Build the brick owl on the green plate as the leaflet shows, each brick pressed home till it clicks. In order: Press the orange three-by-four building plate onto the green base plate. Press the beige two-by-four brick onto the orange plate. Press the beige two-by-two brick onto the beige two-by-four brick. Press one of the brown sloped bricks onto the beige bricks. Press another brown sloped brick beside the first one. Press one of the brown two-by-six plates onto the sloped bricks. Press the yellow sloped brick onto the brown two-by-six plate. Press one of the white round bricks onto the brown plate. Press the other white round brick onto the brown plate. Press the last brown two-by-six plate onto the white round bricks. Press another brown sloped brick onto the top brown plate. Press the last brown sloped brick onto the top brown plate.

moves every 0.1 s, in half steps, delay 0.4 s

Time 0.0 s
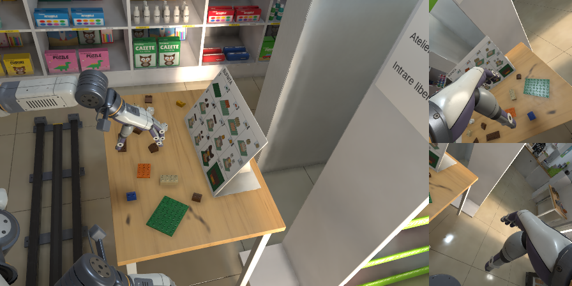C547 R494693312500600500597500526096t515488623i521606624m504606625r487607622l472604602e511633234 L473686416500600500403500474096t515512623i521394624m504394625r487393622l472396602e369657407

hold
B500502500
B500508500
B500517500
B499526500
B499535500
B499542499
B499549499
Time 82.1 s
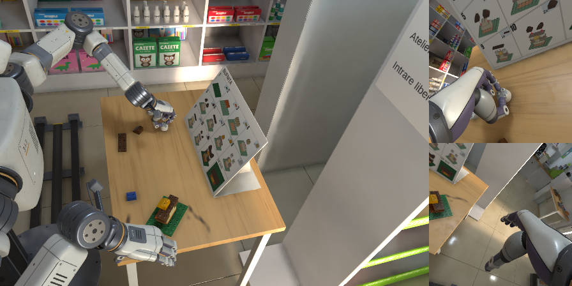C547 R487693338500600500597500525096t515488623i521606624m504606625r487607622l472604602e423674265 L483751502500600500418500443008t518470607i518438608m506457570r490460561l479461555e402671536

L522472374500542500500e569484460
L522476374500542500500e569484455
L523478375500542500500m500499498r500499499l500499498e567484452
L522478374498542501500e566484445
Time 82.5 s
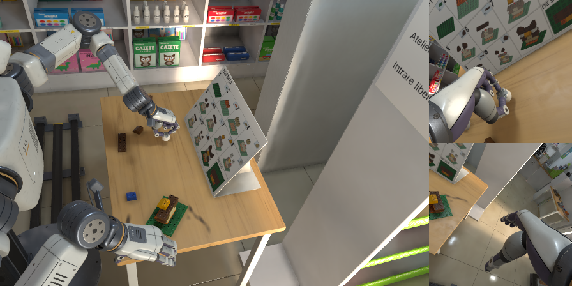C547 R487693338500600500597500525096t515488623i521606624m504606625r487607622l472604602e423674265 L487745480500600500406500465008t518470607i518438608m506457567r490460559l479460553e414668530

L523478375498542501500e566484436
L523480375499542498500t500490495m500499499r499499499e563486434
L522484381499540498500e556490435
L519486389500538500500e550494436
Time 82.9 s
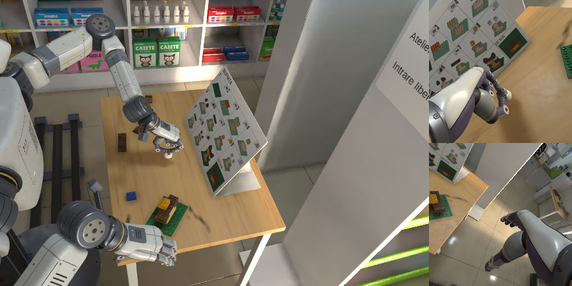C547 R487693338500600500597500525096t515488623i521606624m504606625r487607622l472604602e423674265 L492740454500600501400500495008t518469607i518438609m506456564r490459557l478458551e429664519

L518492405500532500500e543498439
L514498423497526499500e532500449
L509506448497518499500e521504467
L505516475e513514482
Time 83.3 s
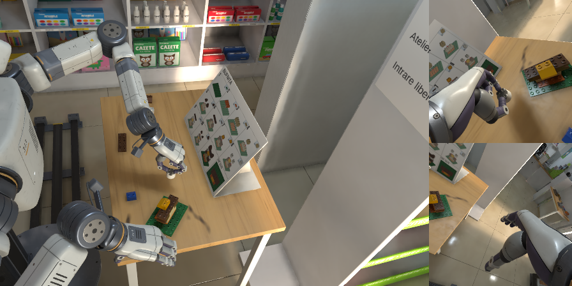C547 R487693338500600500597500525096t515488623i521606624m504606625r487607622l472604602e423674265 L496737428500600500403500524008t518469607i518438609m506455563r490458556l478458551e442662505

L501516493500502500500
L500510500
hold
hold
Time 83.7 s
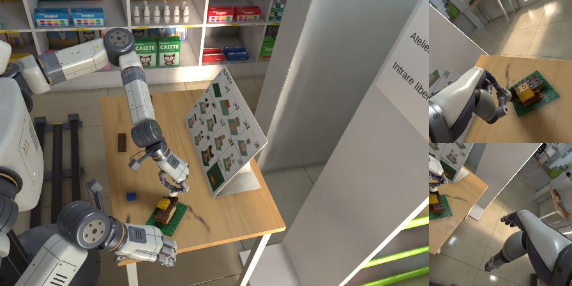C547 R487693338500600500597500525096t515488623i521606624m504606625r487607622l472604602e423674265 L499737414500600500409500540008t518469607i518438609m506455563r490458556l478458551e447663497

hold
L499500498499502498500
L500502496
L499502494500502500500
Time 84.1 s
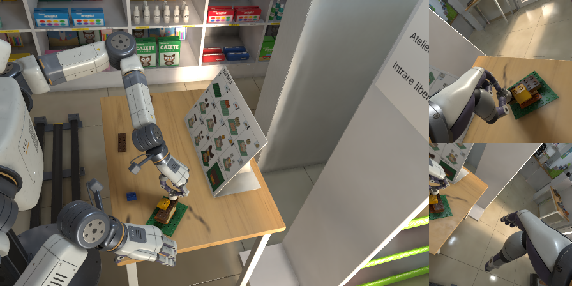C547 R487693338500600500597500525096t515488623i521606624m504606625r487607622l472604602e423674265 L499739413500600500409500541008t518469607i518438609m506455563r490458556l478458551e447664497

L499502494500504500500
L500504496
L499508498
L500508500
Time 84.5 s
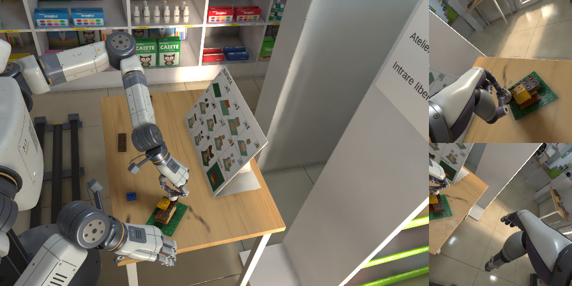C547 R487693338500600500597500525096t515488623i521606624m504606625r487607622l472604602e423674265 L499739413501600500409501542008t518469607i518438609m506455563r490458556l478458551e447664497

L500506500
hold
L500504500
hold
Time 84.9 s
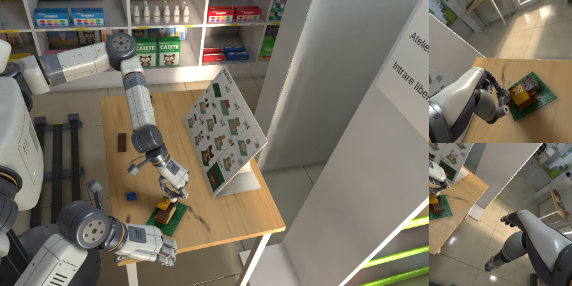C547 R487693338500600500597500525096t515488623i521606624m504606625r487607622l472604602e423674265 L499740412501600500410501543008t518469607i518438609m506455563r490458556l478458551e448665497

hold
L500508500
L500512500
L500516500
L501520502
L501522502
L501524502
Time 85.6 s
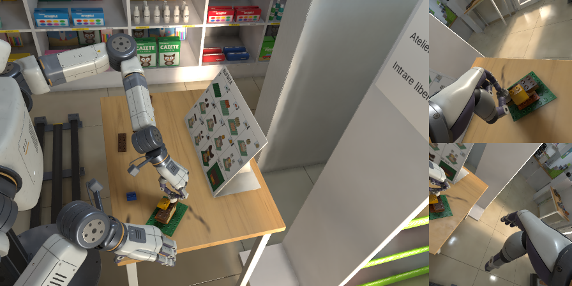C547 R487693338500600500597500525096t515488623i521606624m504606625r487607622l472604602e423674265 L499740412501600500410501543008t518469607i518438609m506455563r490458556l478458551e448665497

hold
hold
L500518500
L500512500
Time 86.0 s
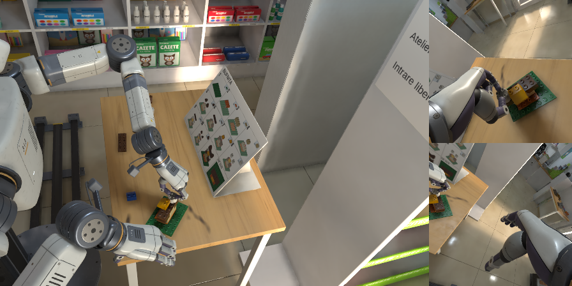C547 R486693338500600500597500525096t515488623i521606624m504606625r487607622l472604602e423674265 L499741412502600499410502543008t518469606i518438608m506455563r490458556l478458551e448667497

L500508500
L500504500
L500502500
hold
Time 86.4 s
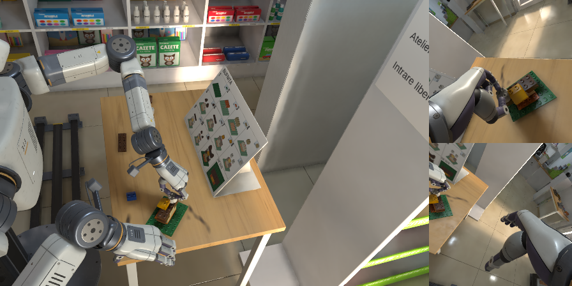C547 R486693338500600500597500525096t515488623i521606624m504606625r487607622l472604602e423674265 L499741412501600499410502543008t518469606i518438608m506455563r490458556l478458551e448667497

hold
L500502500t500495498i501506498
L500500500t500500499i500501500
L500498500t500502500i500498500
L500494500t500505500i500495500
L500482500t499507501i499492499m500501503r500501502l500501501
L497472508t499504500i499495499m500501507r501503503l501502505e491474509
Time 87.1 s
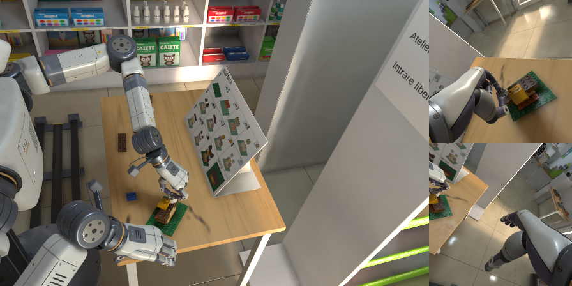C547 R487693338500600500597500525096t515488623i521606624m504606625r487607622l472604602e423674265 L499741412501600500410501543008t518470607i518438609m506455563r490458556l478458551e448666497

L489476540500496500500t499501500m500502507r500502506l500502504e475476535
L481486575500494500500m500501507r500501504l501502504e458484562
L471494605500492500500m500500505r500500503l500501504e439490583
L468500620500492500500r500500502l501500504e425494591
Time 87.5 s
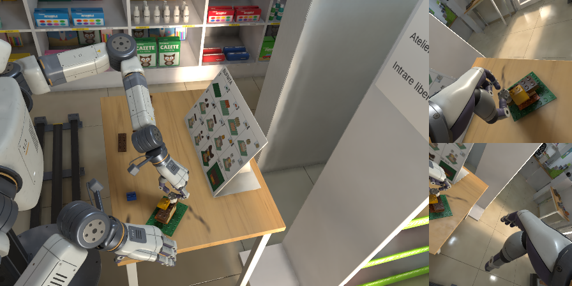C547 R487693338500600500597500525096t515488623i521606624m504606625r487607622l472604602e423674265 L499738413501600500410501543017t517476607i517432608m506456566r490459558l478459552e447664497

L464506627501492502500r500500502e412502595
L465508624501492502500m500500501r500500502e407506586
L464510627500492500500r500500502l500500501e400504577
L463510629500492500500r500500502e394504569
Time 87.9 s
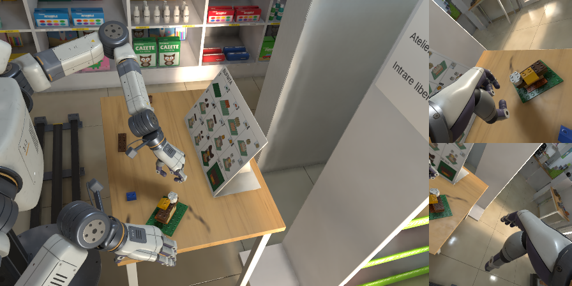C547 R487693338500600500597500525096t515488623i521606624m504606625r487607622l472604602e423675265 L493736433501600500408501538016t517475607i517431608m506457573r490460562l478461558e435661513

L464510627501490502500e394506560
L464510627501490502500e390510553
L466512626501492502500e390514544
L466512626500492500500e390528535
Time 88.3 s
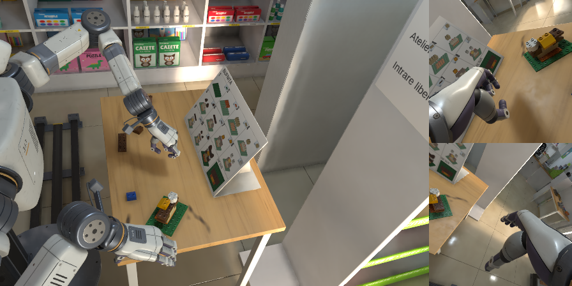C547 R487693338500600500597500525096t515488623i521606624m504606625r487607622l472604602e423675265 L485738462501600500405501532016t517475607i517431608m506457574r490460565l479461559e414662530

L466514626500492500500e394532526
L464516627501490502500
L466516626501492502500
L466516621500492500500
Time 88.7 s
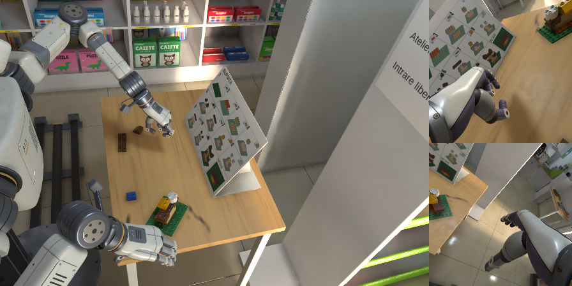C547 R487693338500600500597500525096t515488623i521606624m504606625r487607622l472604602e423674265 L479740485501600500404501527016t517475607i517431608m506457574r490460566l479461559e391666539

L469516610502492499500
L473516600503494501500
L479518581501496502500
L484518560500496500500
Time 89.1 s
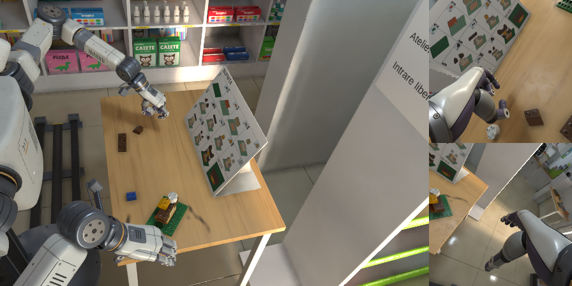C547 R487693338500600500597500525096t515488623i521606624m504606625r487607622l472604602e423674265 L471743511500600499402500520016t517475607i517431608m506457574r490460566l479461559e372671541

L490518537
L495518516
L500512504
hold
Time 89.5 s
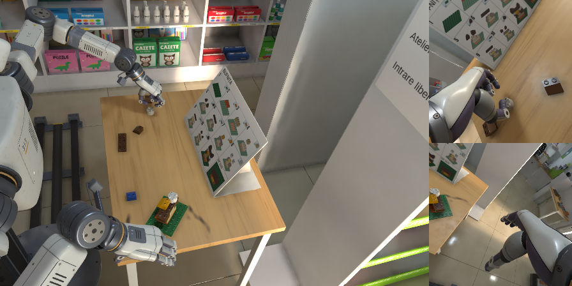C547 R487693338500600500597500525096t515488623i521606624m504606625r487607622l472604602e423674265 L466747530500600500401500516016t517475607i517431608m506457574r490460566l479461559e365674541

hold
L499500498
L499502498
L499512498
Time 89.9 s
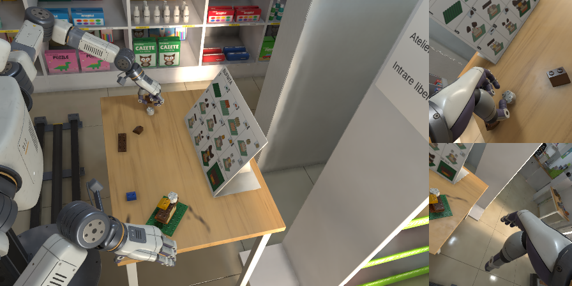C547 R487693338500600500597500525096t515488623i521606624m504606625r487607622l472604602e423674265 L466749531500600500401500516016t517475607i517431608m506457574r490460566l479461559e365674541

L499522498
L499526498
L499524498
L500518500
L500512500
L502506499
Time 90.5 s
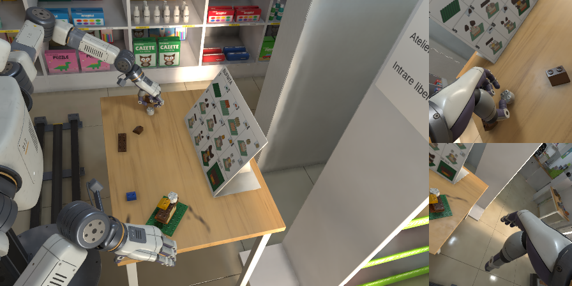C547 R487693338500600500597500525096t515488623i521606624m504606625r487607622l472604602e423674265 L466752531500600500401500516016t517475607i517431608m506457574r490460566l479461559e366674541

hold
L500500500
hold
Lt501495499i501505500
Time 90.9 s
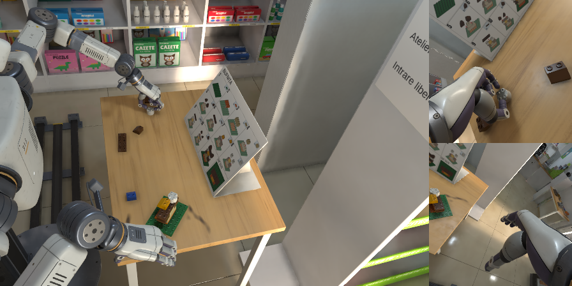C547 R487693338500600500597500525096t515488623i521606624m504606625r487607622l472604602e423674265 L466756531500600500401500516016t517475607i517431608m506457574r490460566l479461559e367675541

hold
hold
Lt500498500i500505500
Li500505500
Lt500498500i500505500
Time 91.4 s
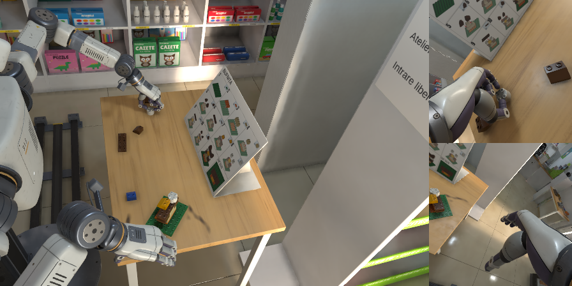C547 R487693338500600500597500525096t515488623i521606624m504606625r487607622l472604602e423674265 L466756530500600500401500516011t517472606i518435608m506457574r490460566l479461559e367675541

Lt500500499i500501499
Lt500496498i501504497m500500498r500499498l500500498
Lt501492496i502507495m500500497r500500497l501500497
Li502508496m500500497
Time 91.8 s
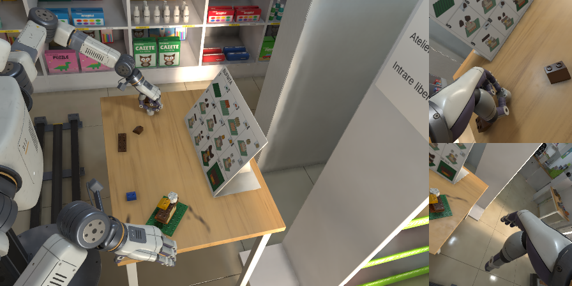C547 R487693338500600500597500525096t515488623i521606624m504606625r487607622l472604602e423674265 L466756530500600500401500516008t518470606i518438608m506457574r490460566l479461559e367675541

L500498500t501491496i502510495m500500497r500500497l501499497
L500488496t500493497i501509496m500500497r500500497
L503476487500502500500t500496498i501507497m500500497l500500498
L509462461t500497498i501506498m500500497r500500497l500500498
L514452432500504500500m500500497l500500498
L519446407500506500500m500500497r500499498l500499498
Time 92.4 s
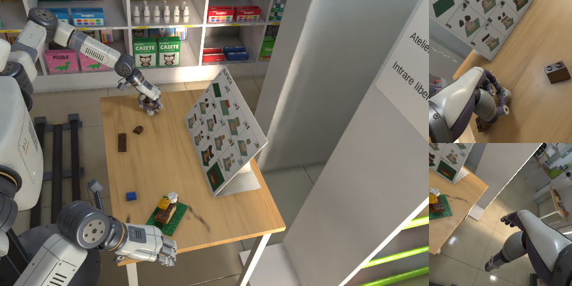C547 R487693338500600500597500525096t515488623i521606624m504606625r487607622l472604602e423674265 L466755530500600500401500516008t518469606i518438608m506456570r490460561l479460555e367674541

L523442391500506500500m500500497
Re500502500 L522442382500506500500t500495498m500499498r500499499l500499499e547478500
L522444382500506500500t500495497i501507496m500499498r500499499l500499499e562474497
L522446382500506500500t500493497i501508496e571470495
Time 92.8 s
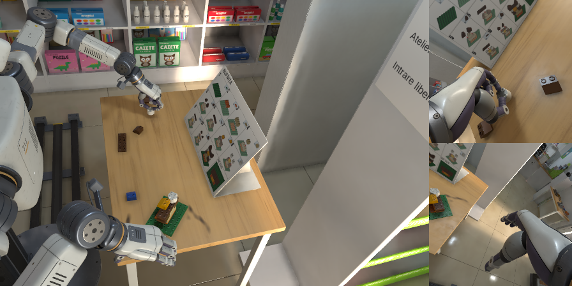C547 R487693338500600500597500525096t515488623i521606624m504606625r487607622l472604602e423674265 L467747521500600500402500518008t518470607i518438609m506456566r490460559l479460553e368673541

L523448380498506501500t500492496i501509495r499499499e580468490
L523448380498506501500i502510495l500500499e590462483
L523450380498508501500t500491496r500499499e594462476
L525452379500508500500t500490495i502511494r500499499e601458465
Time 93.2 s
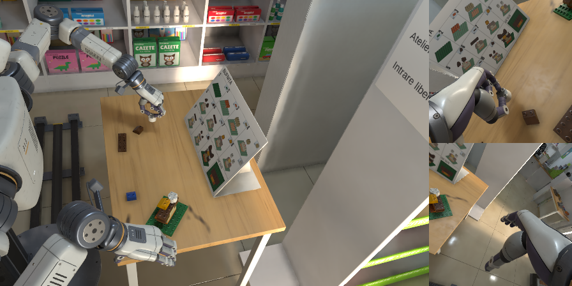C547 R487693338500600500597500525096t515488623i521606624m504606625r487607622l472604602e423674265 L473734494501600501403500523008t518469607i518438608m506455563r490459557l478458552e379669541

L523456380500506500500e603456456
L524456377500506500500
L524458377498506501500
L524462377498506501500e597458427
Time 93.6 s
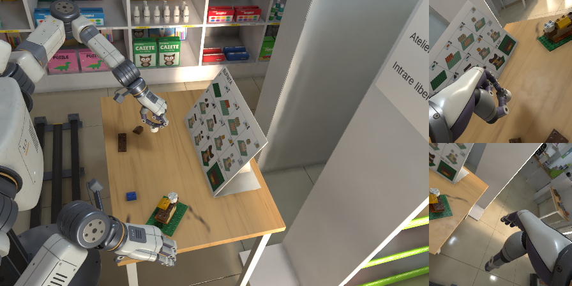C547 R487693338500600500597500525096t515488623i521606624m504606625r487607622l472604602e423674265 L477725472500600500404500527008t518469607i518438608m506455563r490458556l478458551e399660536

L523466375500506500500
L524468373499508498500
L524474373499508498500
L525484374500506500500e575480398
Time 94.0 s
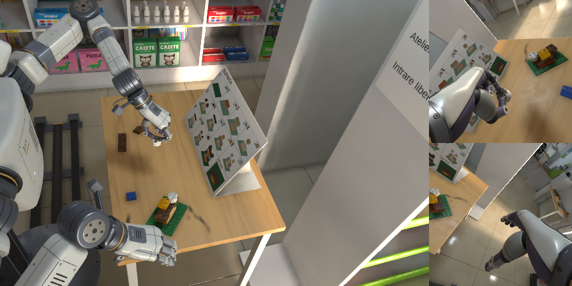C547 R487693338500600500597500525096t515488623i521606624m504606625r487607622l472604602e424674265 L483715443500600500405500532008t518469607i518438608m506455563r490457556l478458551e421651523

L525496374500506500500e570486392
L523524384499506498500e561506401
L520556400497506499500e555528411
L513586442
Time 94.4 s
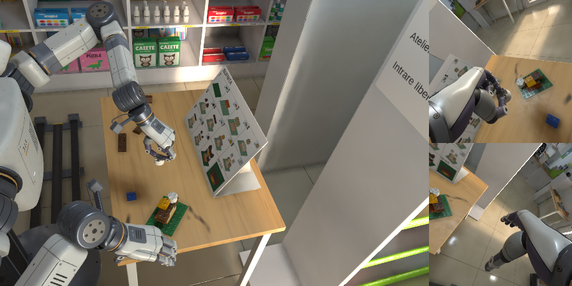C547 R487693338500600500597500525096t515488623i521606624m504606625r487607622l472604602e423674265 L488709419500600500407500536008t518469607i518438608m506455563r490457556l478458551e438646503

L504600478
L500594500
L500576504
L501558502e508530494
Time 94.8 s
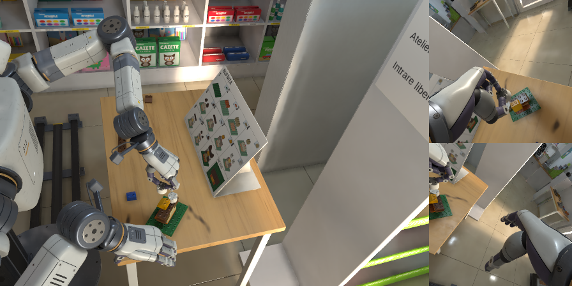C547 R487693338500600500597500525096t515488623i521606624m504606625r487607622l472604602e423674265 L492719396500600500408500540008t518469607i518438608m506455563r490457556l478458551e450650485

L500540500502500499500e506518490
L500520500
hold
hold
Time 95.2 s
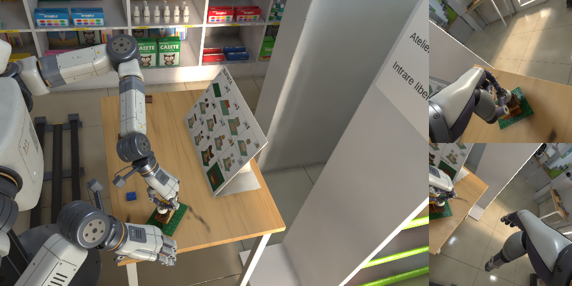C547 R487693338500600500597500525096t515488623i521606624m504606625r487607622l472604602e423675265 L492736395500600499408500540008t518469607i518438608m506455563r490457556l478458551e453661483

hold
L502502504498502501500
L502502508498504501500
L503502510
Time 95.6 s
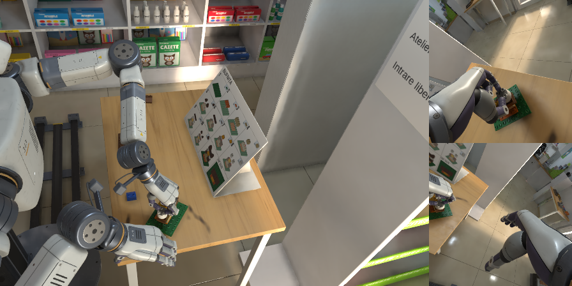C547 R487693338500600500597500525096t515488623i521606624m504606625r487607622l472604602e423675265 L492738395500600500408500540008t518469607i518438608m506455563r490457556l478458551e453662483

L502502508500504500500
L503504505
L501508502
L500508500
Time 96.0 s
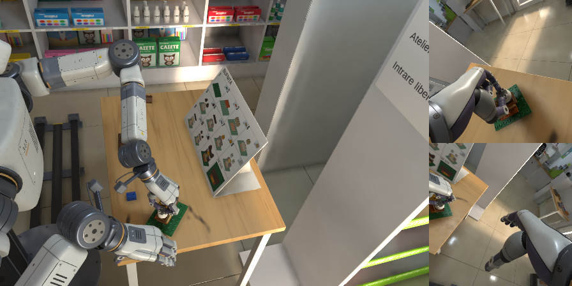C547 R487693338500600500597500525096t515488623i521606624m504606625r487607622l472604602e423675265 L493739397500600499409500542008t518469607i518438608m506455563r490457556l478458551e453662484

L500506500
L500504500
hold
hold
